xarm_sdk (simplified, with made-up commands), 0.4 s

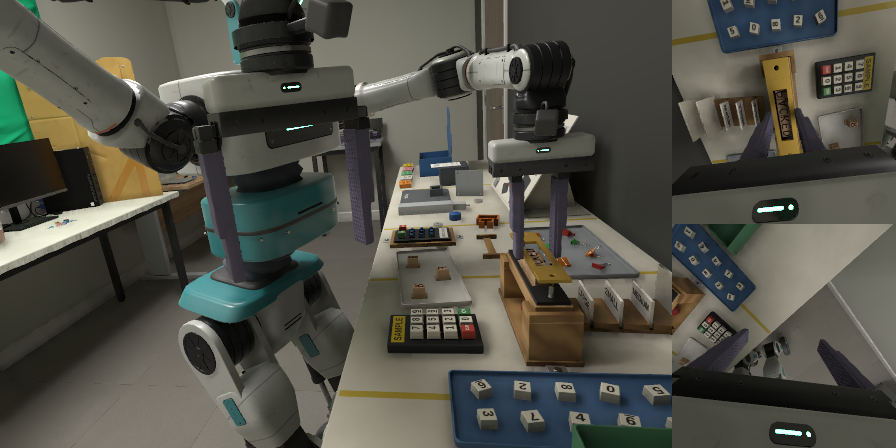R 386 -331 240, 0 -1 -100, -48 -88 1, 128. L 547 14 128, 0 0 -100, -93 -38 0, 40. Base. Camera 639 -630 378, -55 78 -29, 83 54 -12
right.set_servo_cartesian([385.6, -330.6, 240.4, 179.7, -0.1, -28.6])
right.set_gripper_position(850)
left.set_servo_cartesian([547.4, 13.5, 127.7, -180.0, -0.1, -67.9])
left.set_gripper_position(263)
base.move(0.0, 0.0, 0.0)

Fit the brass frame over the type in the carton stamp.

right.set_servo_cartesian([385.4, -330.6, 240.5, 179.7, -0.1, -28.6])
left.set_servo_cartesian([547.0, 14.2, 118.3, -180.0, -0.1, -67.9])
left.set_gripper_position(206)
base.move(-0.2, 0.0, 0.0)
